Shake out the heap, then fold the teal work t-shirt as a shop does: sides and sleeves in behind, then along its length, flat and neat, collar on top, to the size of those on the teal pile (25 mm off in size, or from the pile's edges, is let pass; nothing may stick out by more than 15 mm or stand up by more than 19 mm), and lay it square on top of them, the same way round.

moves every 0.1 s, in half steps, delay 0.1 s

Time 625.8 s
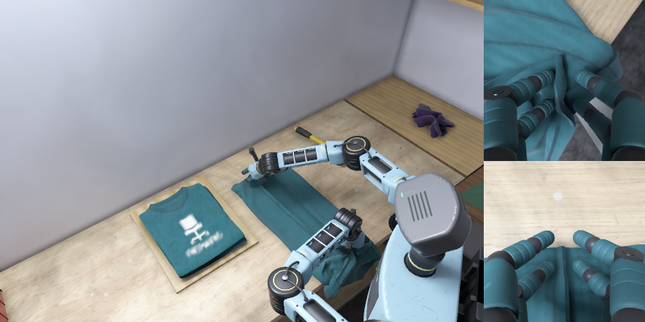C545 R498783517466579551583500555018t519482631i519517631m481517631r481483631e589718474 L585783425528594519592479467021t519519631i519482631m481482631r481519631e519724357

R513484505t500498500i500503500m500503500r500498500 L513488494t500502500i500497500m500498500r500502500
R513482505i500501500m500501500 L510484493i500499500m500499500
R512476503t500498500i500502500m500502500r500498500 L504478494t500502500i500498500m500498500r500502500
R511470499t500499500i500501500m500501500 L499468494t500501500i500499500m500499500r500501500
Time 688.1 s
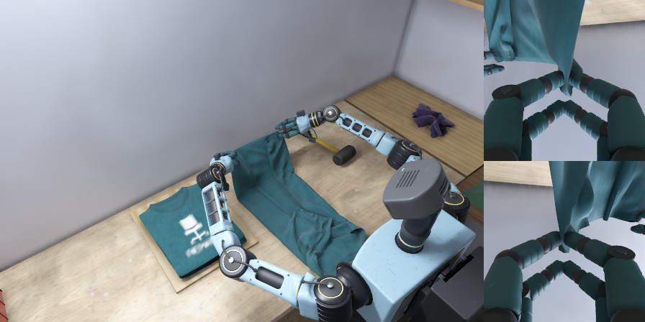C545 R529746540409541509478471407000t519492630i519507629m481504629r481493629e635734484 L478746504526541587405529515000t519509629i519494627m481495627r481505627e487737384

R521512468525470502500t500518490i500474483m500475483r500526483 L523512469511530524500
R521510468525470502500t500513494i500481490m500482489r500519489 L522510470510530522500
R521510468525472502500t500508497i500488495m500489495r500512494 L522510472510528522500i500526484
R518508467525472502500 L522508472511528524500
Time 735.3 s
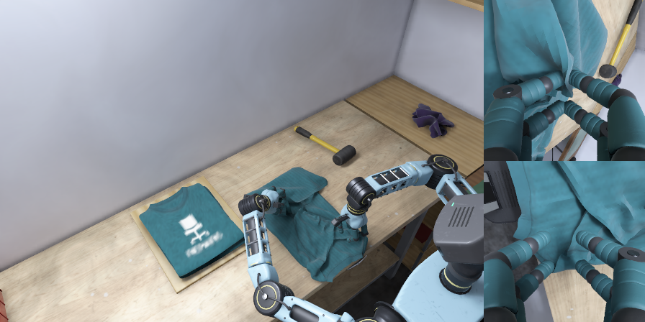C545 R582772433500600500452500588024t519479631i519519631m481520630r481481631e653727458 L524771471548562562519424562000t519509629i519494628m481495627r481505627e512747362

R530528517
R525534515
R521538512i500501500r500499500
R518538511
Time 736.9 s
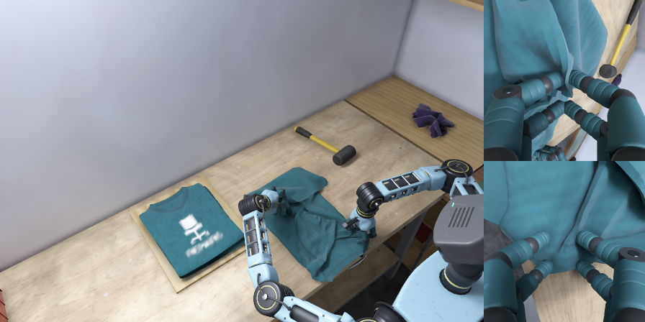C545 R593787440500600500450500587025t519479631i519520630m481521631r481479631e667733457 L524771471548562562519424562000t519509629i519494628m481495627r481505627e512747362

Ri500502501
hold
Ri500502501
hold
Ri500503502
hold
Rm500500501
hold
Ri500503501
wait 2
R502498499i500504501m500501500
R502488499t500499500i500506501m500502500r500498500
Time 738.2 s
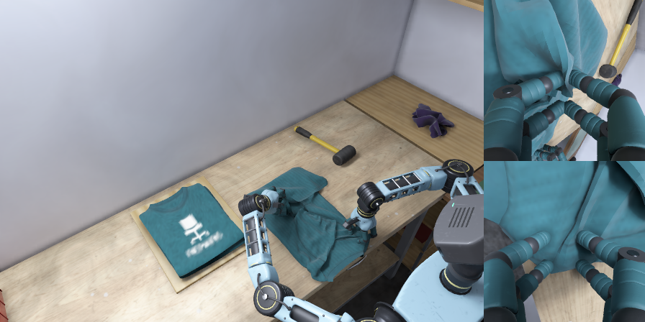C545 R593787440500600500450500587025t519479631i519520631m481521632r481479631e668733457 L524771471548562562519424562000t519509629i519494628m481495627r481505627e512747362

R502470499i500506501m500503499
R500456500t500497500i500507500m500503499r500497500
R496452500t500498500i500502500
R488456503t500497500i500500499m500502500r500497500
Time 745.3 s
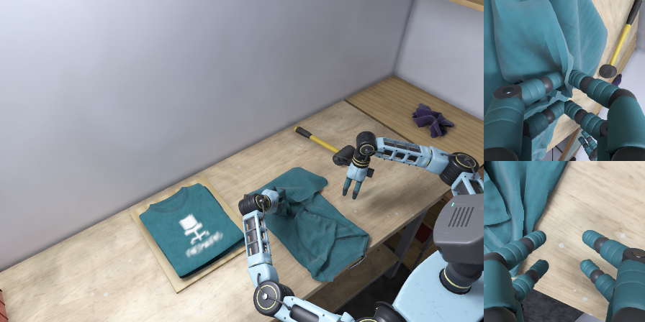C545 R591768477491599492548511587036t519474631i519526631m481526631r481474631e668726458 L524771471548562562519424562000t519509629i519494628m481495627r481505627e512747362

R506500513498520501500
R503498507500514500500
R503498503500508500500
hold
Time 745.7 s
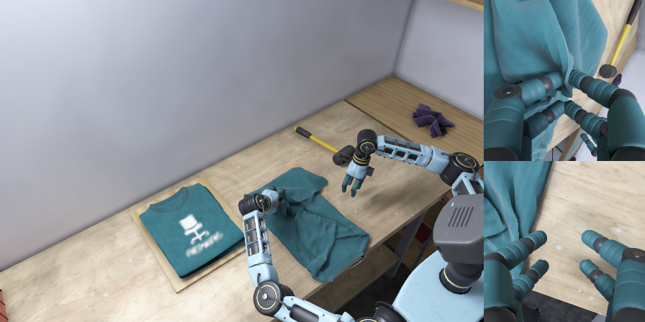C545 R592768480490599492558512580035t519475631i519526631m481525631r481474631e669726458 L524771471548562562519424562000t519509629i519494628m481495627r481505627e512747362

hold
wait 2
L502498495 B501500500
L505498491 B503500500
L509500487 B506500500
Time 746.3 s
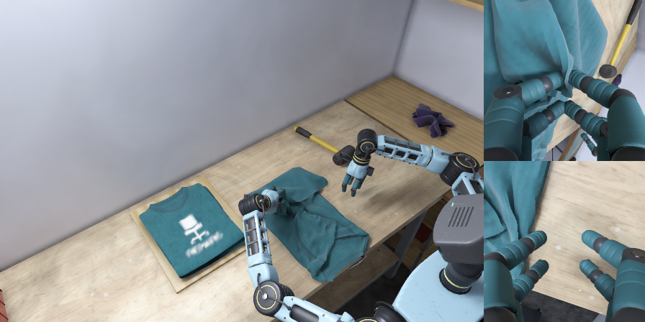C545 R592768480490599492559512580035t519475631i519526631m481525631r481474631e669726458 L524771471548562562519424562000t519509629i519494628m481495627r481505627e511747362

L511500482 B508500500
L514500478 B511500500
L518500472 B513500500
L521500468 B514500500
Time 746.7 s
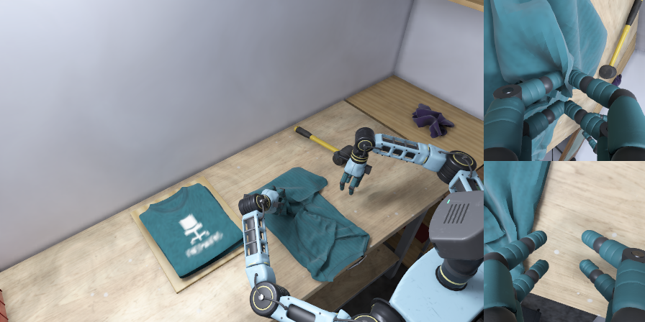C545 R590768483490599492559512580035t519475631i519526631m481525631r481474631e667726461 L524771472547562562519424562000t519509629i519494628m481495627r481505627e508748362

L522500466 B515500500
L524498465 B516500500
L524498465 B515500500
L523500468 B514500499
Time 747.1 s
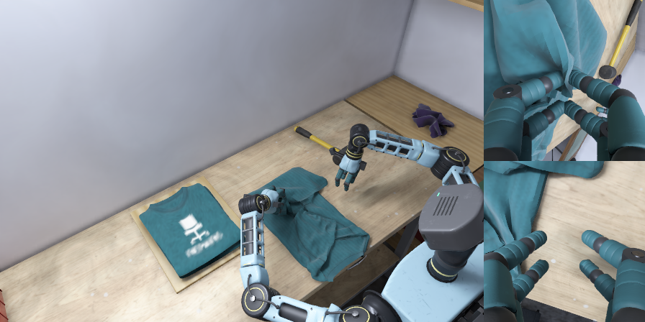C545 R587768488490599492559512580035t519475631i519526631m481525631r481474631e663726466 L523771472547562563519423561000t519509629i519494628m481495627r481505627e502750362

L521498468 B513500499
L521496473 B512500500
L516498477 B509500500
L511500482 B507500500
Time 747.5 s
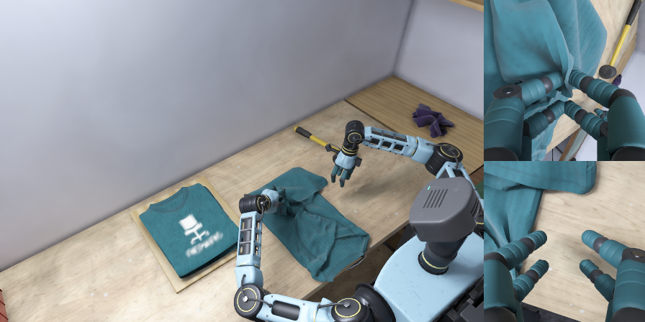C545 R584768493490599492559512580035t519475631i519526631m481525631r481474631e660726470 L524771472547562562519424561000t519509629i519494628m481495627r481505627e497751362

L507498486
L505498491
hold
hold
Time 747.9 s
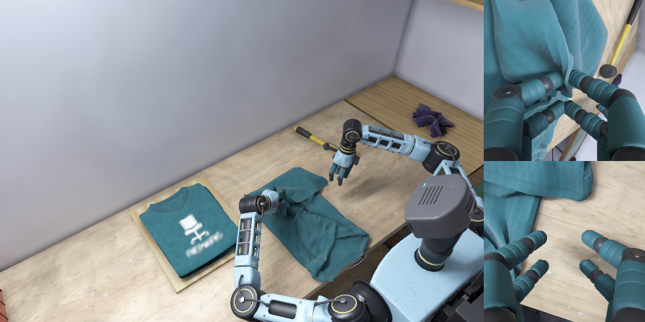C545 R583768494490599492559512580035t519475631i519526631m481525631r481474631e660726472 L524771471548562562519424562000t519509629i519494628m481495627r481505627e496751361

hold
hold
hold
hold
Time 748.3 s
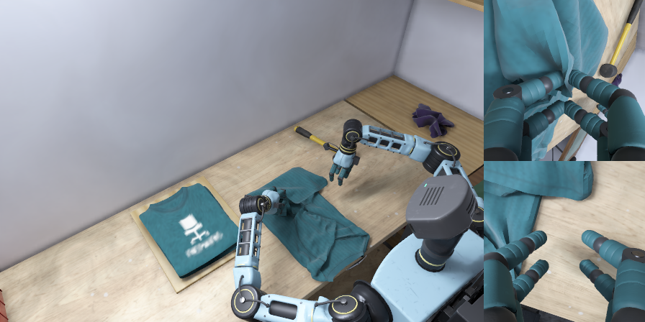C545 R583768494490599492559512580035t519475631i519526631m481525631r481474631e659726472 L524771471548562562519424562000t519509629i519494628m481495627r481505627e496751361

hold
R498500501
R496502506500502500500
R490506516499504498500
R484510523499508498500
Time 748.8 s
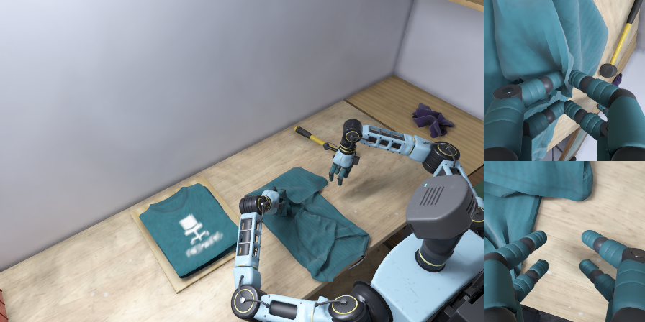C545 R583769495490599492559512580035t519475631i519526631m481525631r481474631e659726472 L524771471548562562519424562000t519509629i519494628m481495627r481505627e496751361

R481512526499508498500
R480514529499510498500
R480514529499510498500
R479512527499510498500
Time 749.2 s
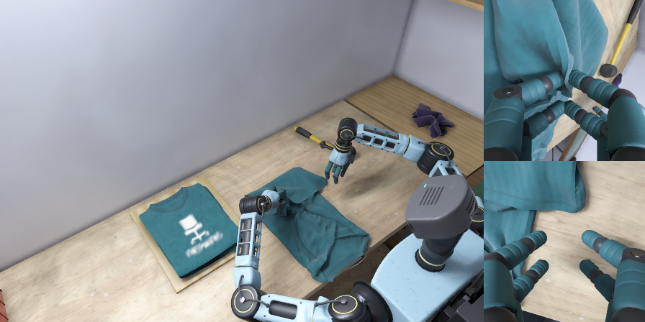C545 R580771499491599492563512577035t519475631i519526631m481525631r481474631e654726472 L524771471548562562519424562000t519509629i519494628m481495627r481505627e496751361

R484510523499508498500
R490506516
R494504507
hold
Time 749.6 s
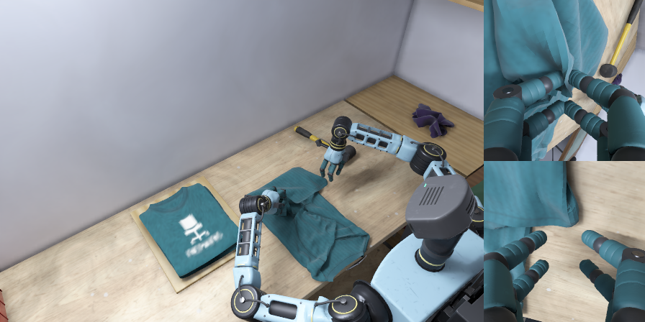C545 R577773504492599491567512574035t519475631i519526631m481525631r481474631e648726472 L524771471548562562519424562000t519509629i519494628m481495627r481505627e496751361

hold
hold
R501502497
R503508497t500499500i500501500m500501500r500499500
R504520494
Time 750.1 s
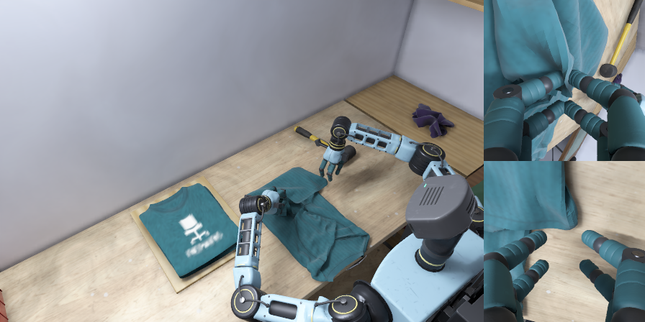C545 R576773504492599491567512574035t519475631i519526631m481525631r481474631e648727472 L524771471548562562519424562000t519509629i519494628m481495627r481505627e496751361

R505528491t500498500i500502500m500502500
R507534490502500499500r500499500
R505534491t500498500i500502500m500502500r500498500
R506532493501500497500
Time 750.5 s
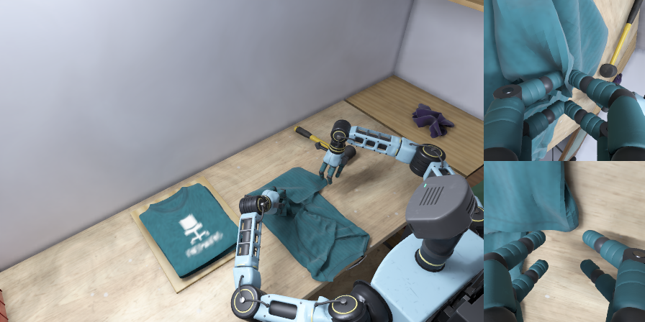C545 R577777503492599492567512574038t519473631i519527631m481527631r481473631e649728472 L524771471548562562519424562000t519509629i519494628m481495627r481505627e496751361

R502530495
R502526495
R501526497
R503524497
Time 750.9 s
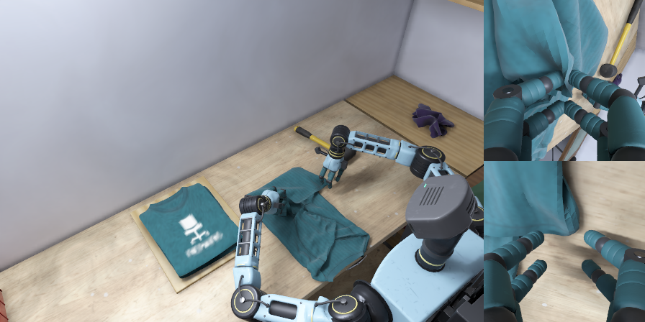C545 R577783503493599492567511574040t519472631i519528631m481528631r481472631e649730472 L524771471548562562519424562000t519509629i519494628m481495627r481505627e496751361

R502522499
R501516497
R501510497
hold
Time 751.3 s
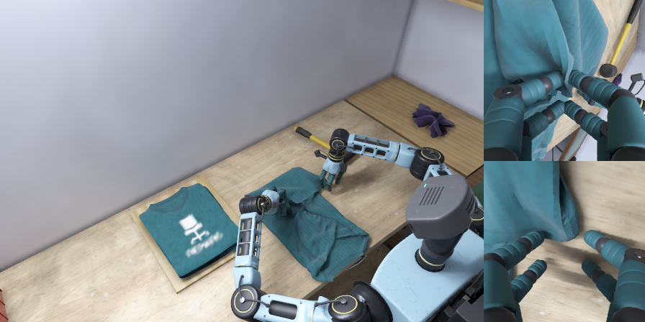C545 R577787503493599492567511574040t519472631i519528631m481528631r481472631e649732472 L524771471548562562519424562000t519509629i519494628m481495627r481505627e496751361

hold
hold
R501500497t500501500i500498500m500498500r500502500
R498500496t500505499i500491498m500492498r500509498
R497500495t500513496i500480494m500481494r500520494
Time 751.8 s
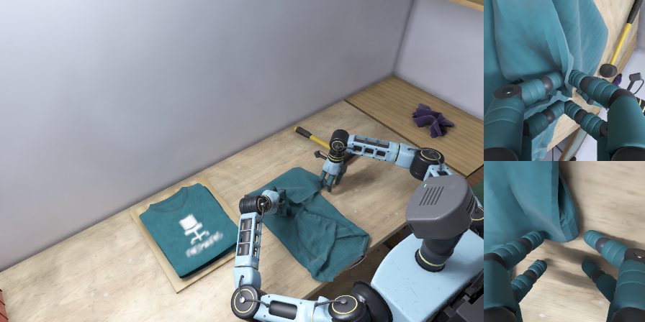C545 R577787502493599492567510574039t519472631i519528631m481527631r481472631e649732472 L524771471548562562519424562000t519509629i519494628m481495627r481505627e496751361

R497500493t500515496i500477493m500478493r500523493
R497500493t500519493i500472488m500472488r500528488
Rt500515495m500479491
R497500495t500509498i500489496m500489496r500511496
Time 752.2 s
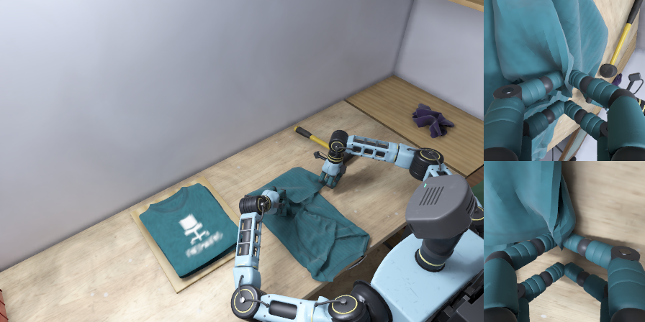C545 R577787502493599492567511574000t519488626i519505625m481506625r481494625e649732472 L524771471548562562519424562000t519509629i519494628m481495627r481505627e496751361

R497500495t500506500i500494499m500493499r500507499
R497500493t500505500i500494499m500494499r500506499
R497500493t500506499i500493498m500493498r500507498
hold
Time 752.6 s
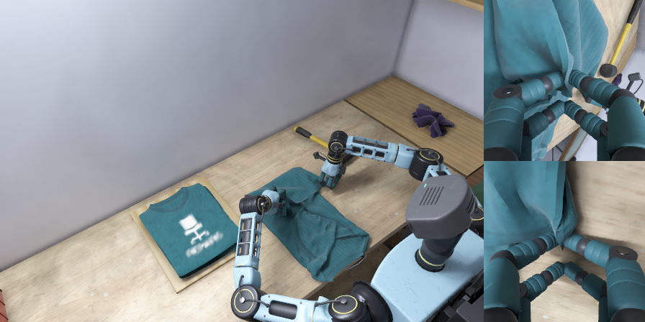C545 R576788501493599492567511574000t519489628i519506627m481506627r481494627e649732472 L524771471548562562519424562000t519509629i519494628m481495627r481505627e496751361

R497500495t500508497i500490496m500491496r500509496
R497500495t500509497i500488495m500489495r500511495
R497500493t500512495i500485492m500485492r500515492
R497498493t500518491i500476486m500477486r500523486
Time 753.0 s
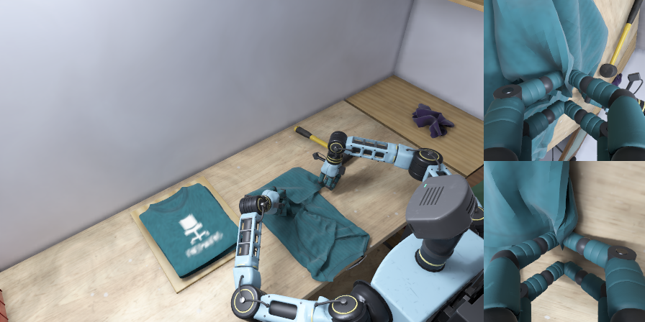C545 R575788501493599492567511574000t519490629i519506627m481505627r481494627e648733472 L524771471548562562519424562000t519509629i519494628m481495627r481505627e496751361

R497498493t500519490i500475484m500476485r500524485
R497498495r500525485
R497500495i500475484m500476484r500525484
hold
